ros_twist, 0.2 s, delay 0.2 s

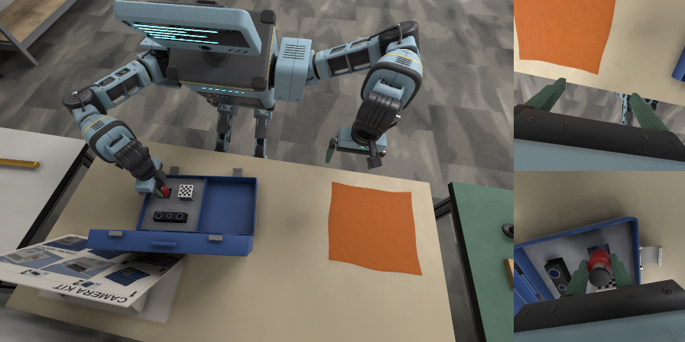R 549 -141 60, 1 1 -100, -99 -14 -1, 37. L 420 456 207, 0 0 -100, 0 -100 0, 110. Base. Camera 838 285 823, -48 -12 -87, -19 98 -3

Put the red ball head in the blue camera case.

right_twist: {linear: {x: -0.004, y: 0.000, z: -0.028}, angular: {x: 0.00, y: 0.00, z: 0.00}}
right_gripper: {position: 0.000}
left_twist: {linear: {x: 0.000, y: 0.000, z: 0.000}, angular: {x: 0.00, y: 0.00, z: 0.00}}
left_gripper: {position: 0.110}
cmd_vel: {linear: {x: 0.000, y: 0.000}, angular: {z: 0.00}}
